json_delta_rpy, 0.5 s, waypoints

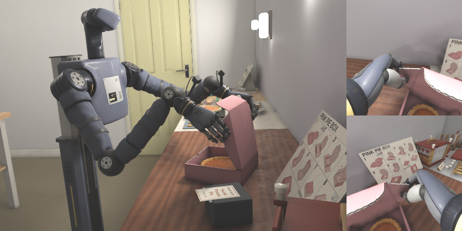R 644 -177 1005, 56 39 -73, 64 -76 8, 0, tips 13 38 124, 21 49 125, 3 56 126, -13 56 124, -28 49 109. L 688 96 1004, 42 -54 -73, -84 -54 -9, 4, tips 14 -35 124, 21 -52 125, 4 -57 125, -14 -57 124, -27 -52 109. Base. Camera 873 -1203 1298, -36 91 -21, 93 36 -7

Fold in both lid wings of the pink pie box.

{"right": {"position": {"x": -13.0, "y": 32.6, "z": -3.6}, "rotation": {"roll": 5.2, "pitch": -3.6, "yaw": -20.4}, "thumb": {"thumb_x": 4.3, "thumb_y": 19.0, "thumb_z": -7.2}, "index": {"index_x": -0.9, "index_y": -10.9, "index_z": -4.6}, "middle": {"middle_x": 0.5, "middle_y": -6.8, "middle_z": -2.8}, "ring": {"ring_x": 1.7, "ring_y": -8.6, "ring_z": -4.5}, "little": {"little_x": 0.0, "little_y": 0.4, "little_z": -0.1}}, "left": {"position": {"x": -22.9, "y": -28.2, "z": -3.9}, "rotation": {"roll": -6.4, "pitch": -1.3, "yaw": 20.2}, "grip": 0.00, "thumb": {"thumb_x": 2.8, "thumb_y": -20.0, "thumb_z": -7.7}, "index": {"index_x": -1.4, "index_y": 8.1, "index_z": -3.8}, "middle": {"middle_x": 1.0, "middle_y": 7.0, "middle_z": -3.0}, "ring": {"ring_x": 1.8, "ring_y": 9.0, "ring_z": -3.8}, "little": {"little_x": 0.0, "little_y": -0.5, "little_z": 0.0}}, "base": {"forward": -0.1, "left": 0.0, "turn_left": 0.0}}
